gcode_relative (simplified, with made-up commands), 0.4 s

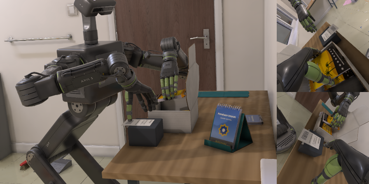R 410 -262 143, 10 0 -99, -4 100 0, 96, tips 15 -18 120, 21 107 123, 4 112 123, -12 113 119, -28 110 98. L 374 48 138, 12 4 -99, -26 97 1, 96, tips 21 2 126, 21 -110 122, 3 -108 125, -13 -107 121, -28 -110 98. Base. Camera 1120 -1389 539, -52 82 -23, 85 51 -7

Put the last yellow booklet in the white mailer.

T2 G91 G1 X10.5 Y6.0 Z-21.1 A0.1 B0.8 C-3.2 S80.8
